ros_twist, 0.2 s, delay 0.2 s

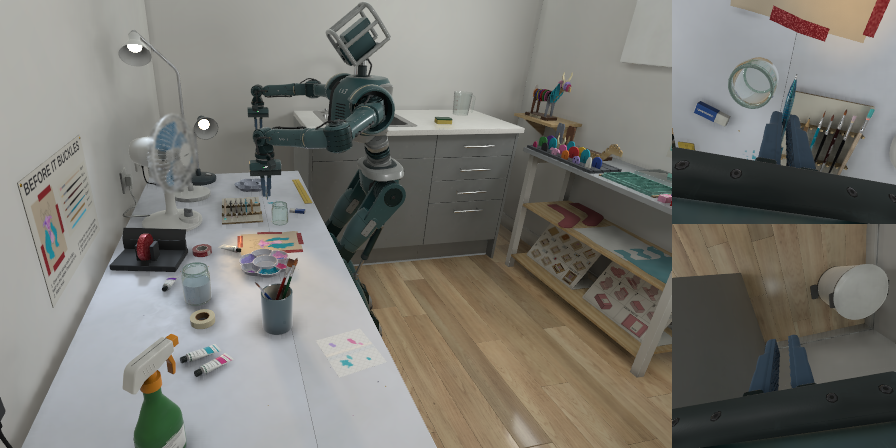R 421 -624 149, 1 -1 -100, 100 0 1, 12. L 452 272 115, -1 0 -100, 100 -3 -1, 7. Base. Camera 558 1793 685, -22 -88 -42, -97 22 3

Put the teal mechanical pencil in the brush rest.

right_twist: {linear: {x: 0.000, y: 0.000, z: 0.000}, angular: {x: 0.00, y: 0.00, z: 0.00}}
right_gripper: {position: 0.012}
left_twist: {linear: {x: 0.056, y: -0.151, z: -0.048}, angular: {x: 0.01, y: -0.02, z: 0.04}}
left_gripper: {position: 0.000}
cmd_vel: {linear: {x: 0.000, y: 0.000}, angular: {z: 0.00}}
